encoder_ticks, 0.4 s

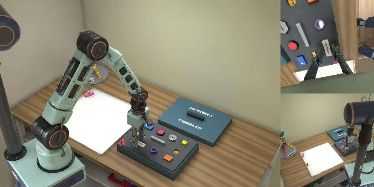R joints -3 33 -6 120 7 28 67, 444 -14 82, 0 1 -100, -97 -25 0, 34. Torso joints 397. Base. Camera -359 -1008 1307, 51 62 -59, 77 -64 -1
2019,2420,1985,3412,2129,2366,2811,34,397,0,0,2048

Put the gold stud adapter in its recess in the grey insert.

1918,2347,1970,3424,2119,2424,2907,30,397,0,0,2048
